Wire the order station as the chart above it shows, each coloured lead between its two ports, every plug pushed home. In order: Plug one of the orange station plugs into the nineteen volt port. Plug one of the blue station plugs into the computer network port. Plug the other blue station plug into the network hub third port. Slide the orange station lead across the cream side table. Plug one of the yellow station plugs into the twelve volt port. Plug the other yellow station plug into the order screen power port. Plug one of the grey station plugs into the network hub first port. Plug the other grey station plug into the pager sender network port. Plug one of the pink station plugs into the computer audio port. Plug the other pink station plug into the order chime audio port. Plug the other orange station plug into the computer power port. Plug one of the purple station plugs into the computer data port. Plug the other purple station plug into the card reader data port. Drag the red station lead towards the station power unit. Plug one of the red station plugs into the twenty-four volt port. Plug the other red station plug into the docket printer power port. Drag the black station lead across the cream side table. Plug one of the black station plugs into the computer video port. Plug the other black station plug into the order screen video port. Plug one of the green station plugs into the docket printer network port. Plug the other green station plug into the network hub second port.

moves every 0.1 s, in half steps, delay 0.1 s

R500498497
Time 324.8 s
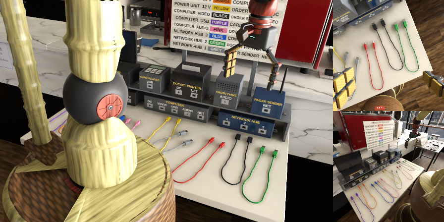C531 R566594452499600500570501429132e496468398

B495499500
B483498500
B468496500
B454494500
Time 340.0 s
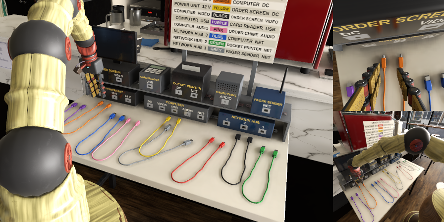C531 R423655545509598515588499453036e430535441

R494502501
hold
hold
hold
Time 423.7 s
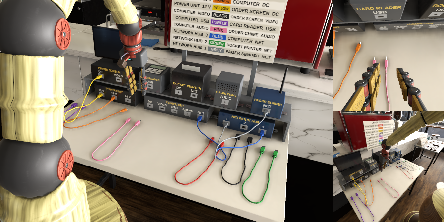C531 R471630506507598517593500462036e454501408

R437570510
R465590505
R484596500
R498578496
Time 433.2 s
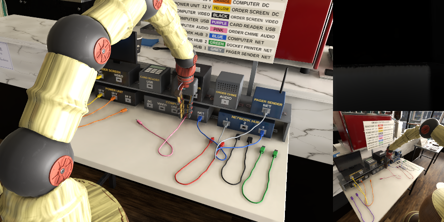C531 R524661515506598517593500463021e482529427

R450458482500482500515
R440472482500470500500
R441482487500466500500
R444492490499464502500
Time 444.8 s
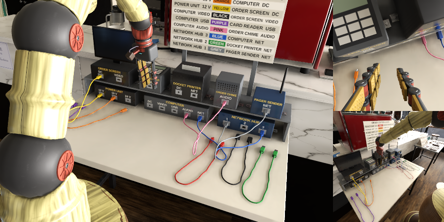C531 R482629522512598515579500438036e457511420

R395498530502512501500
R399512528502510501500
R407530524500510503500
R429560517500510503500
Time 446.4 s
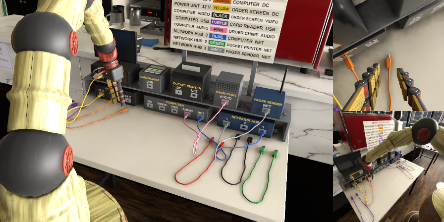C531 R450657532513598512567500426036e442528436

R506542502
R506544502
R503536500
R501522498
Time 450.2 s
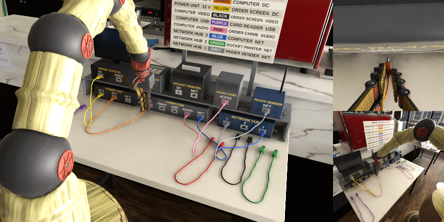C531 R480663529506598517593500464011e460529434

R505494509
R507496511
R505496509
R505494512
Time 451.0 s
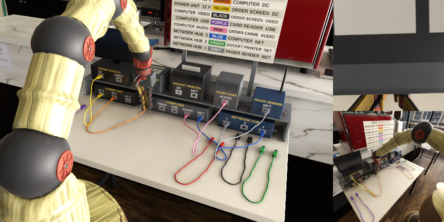C531 R481662532506599516593500464011e461533437

hold
R504494508
R502494501
R500494497
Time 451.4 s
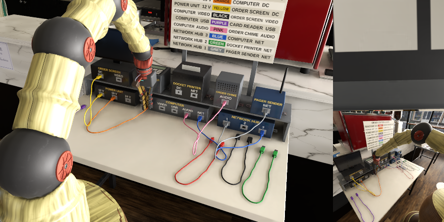C531 R482663533506599516593500464011e461533437

R499494494
hold
hold
R500494497501500498511
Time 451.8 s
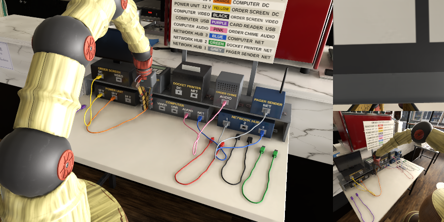C531 R482663533506598517593501464011e461532436

hold
hold
hold
hold
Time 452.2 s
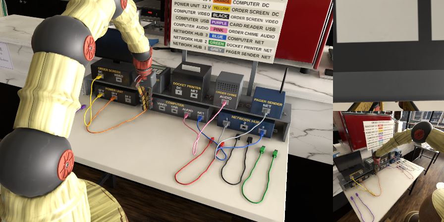C531 R482663533507598517593500464011e460532436

hold
R498494496
R499478494
R498454493
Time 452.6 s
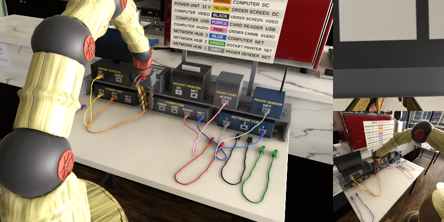C531 R482662533507598517593500464022e460532436

R499422492
R495400491500500500514
R485390490
R468394492
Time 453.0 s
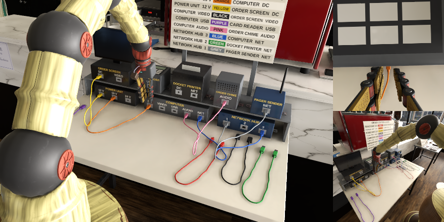C531 R481649532507598518593500464022e459524431

R440414497
R415440500
R394470503
R387486505
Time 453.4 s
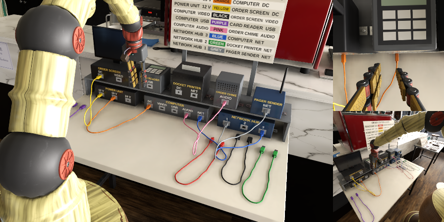C531 R470632531507598518593500464035e453515426

R384494505
R384496503
R382496504500502503500
R382496504
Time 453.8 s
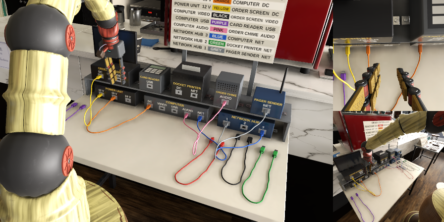C531 R450631533507598517593499464036e442515426

R384494505
R384498505
R385506504
R391518503
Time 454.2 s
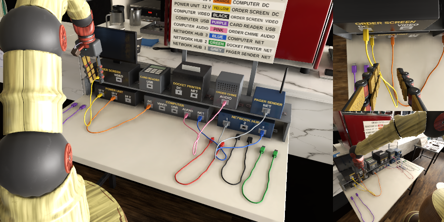C531 R423631534507598517593500463036e431517428

R413546501
R438570503
R467590499
R488590498502500501500
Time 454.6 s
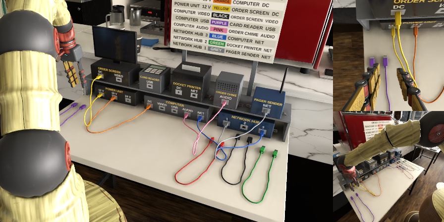C531 R404640536507598517593500463036e422524432

R499572494
R501544496
R500518497
hold
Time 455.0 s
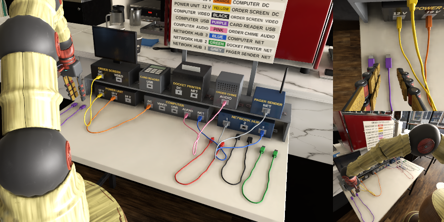C531 R403656536507598517593500463036e420532436

hold
hold
R501496498500500500487
hold
R500496497
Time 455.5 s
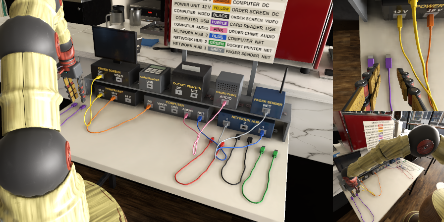C531 R403657536507598517593500463036e420532436

hold
hold
hold
hold
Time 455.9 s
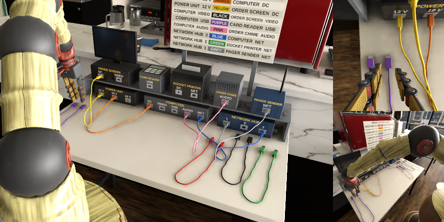C531 R403657536507598517593500463025e420532436

hold
R501504498
R503518503
R505534504
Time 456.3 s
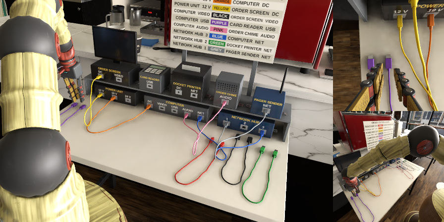C531 R403657536507598517593500463023e420533436

R505542504
R502538501
R501528498
R500512497
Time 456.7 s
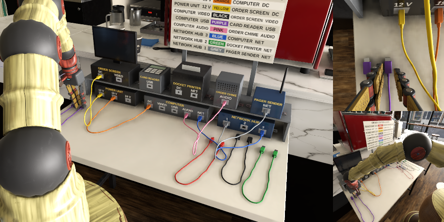C531 R403666537507598516593500463023e420538439

R500502497
hold
hold
R500496497500500500477
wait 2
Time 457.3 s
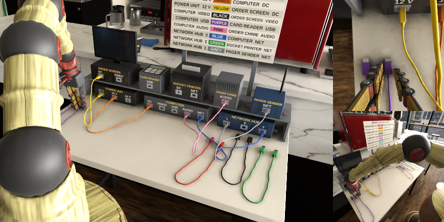C531 R403668537507598517593500463023e420540440

hold
hold
hold
hold
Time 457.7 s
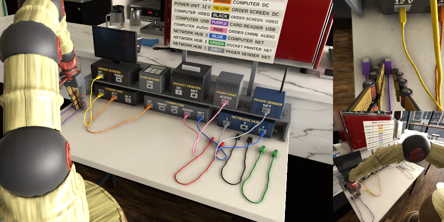C531 R403668537507598517593500463017e420540440

hold
hold
hold
R501478498
R500456497
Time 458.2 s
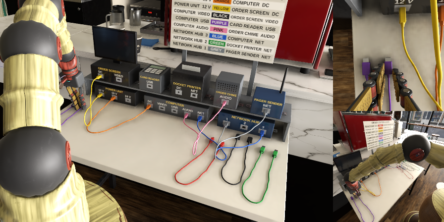C531 R403668537507598517593500463016e420540440

R500424497
R501404496
R504388495
R509386495
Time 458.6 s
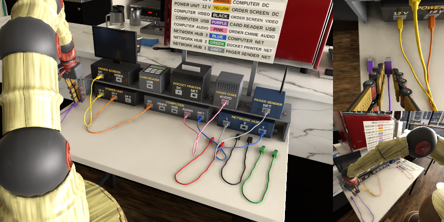C531 R403655537506598517593500463016e420532436

R529394490
R552412484
R581442474
R599468468
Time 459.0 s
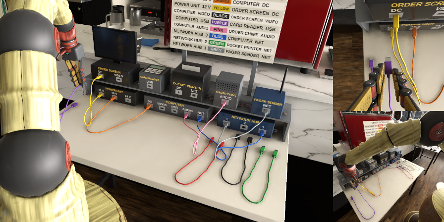C531 R409635536506598517593501463016e425521430

R607488464
R609492466
R607496464
R609496466
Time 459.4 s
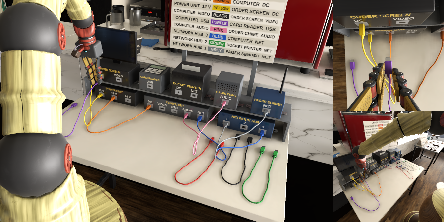C531 R429631529506598517593501463016e435513424

R609496466
R609496466
R609496466
R609494466
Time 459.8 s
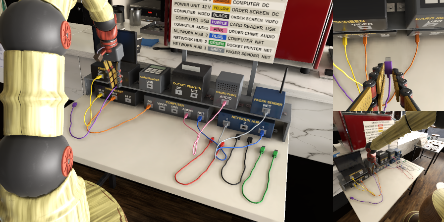C531 R452631523506598517593501463016e445509419

R609496463
R607496464
R609496466
R609498466
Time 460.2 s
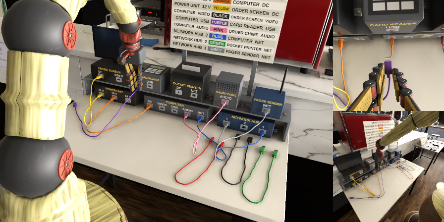C531 R474631516506598517593501463016e455507415

R608504467
R602516470
R587542479
R567568491
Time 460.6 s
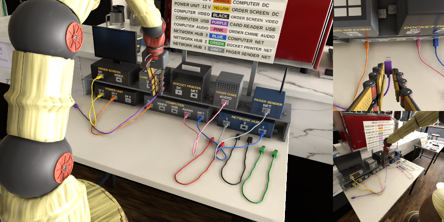C531 R496633510506598517593501463016e464507413

R540594502
R520602514
R511596525
R512576533
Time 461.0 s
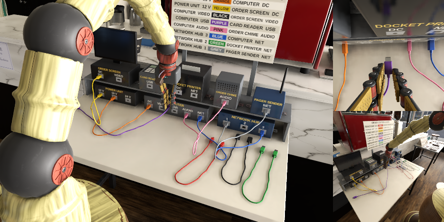C531 R506650510506598516593501463016e472517420

R513546531
R510520526
R506500515
hold
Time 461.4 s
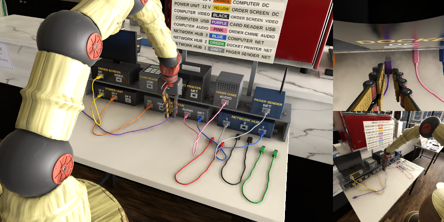C531 R509662517506598517593500463016e475527428

hold
hold
R500496503
R502496507
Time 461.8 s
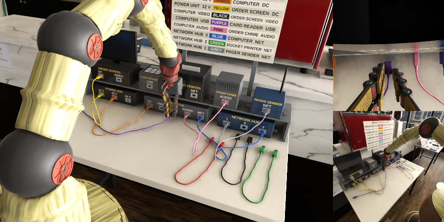C531 R509662517507598517593500463016e475528428

R504496511
R505496509
R505496509
R505496509
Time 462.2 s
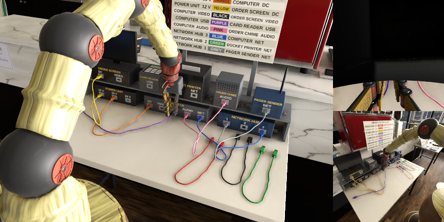C531 R509662519506598517593500463016e475529429

R505494512
R507496516
R507496516
R507496516
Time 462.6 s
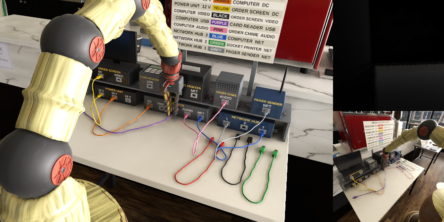C531 R510662521506599516593500463016e475531431

R505496509504500498500
R505496507
R502496501
R500494497
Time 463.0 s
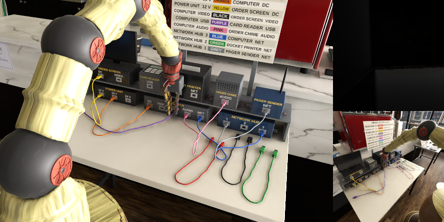C531 R510662521506599516593500463016e476531431

R498494496
hold
hold
hold
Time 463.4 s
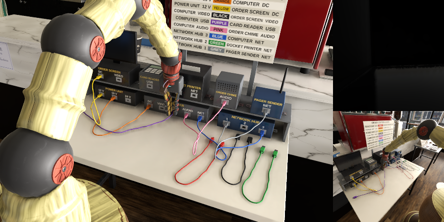C531 R510662521507598517593500463016e475530430

hold
R498492496
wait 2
R499492494502500501511
hold
